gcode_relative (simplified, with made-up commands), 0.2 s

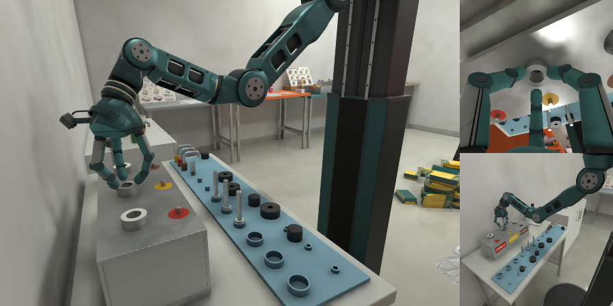R 648 64 166, 2 1 -100, -80 -60 -2, 34, tips 0 -25 152, 22 13 153, -22 13 153. Base. Camera 661 612 376, -40 -86 -31, -90 43 -4

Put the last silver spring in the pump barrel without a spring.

G91 G1 X0.0 Y0.0 Z0.0 A0.0 B0.0 C0.0 S37.0
